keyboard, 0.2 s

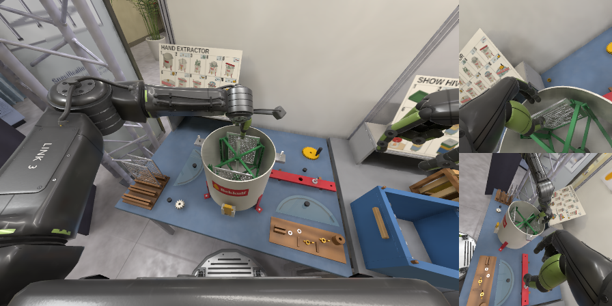R 303 205 167, 0 100 0, -76 0 64, 30, tips 15 16 124, 15 78 125, 6 44 74, -10 40 66, -21 39 59. L 52 391 431, -1 100 6, -17 6 -98, 32, tips 15 -25 124, 24 -69 125, 6 -75 126, -10 -40 66, -21 -39 60. Base. Camera 1396, 0 77 64, 100 0 0

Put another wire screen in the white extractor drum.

R> w2 L> a1 r30 w2 z2 middle 1 4 0
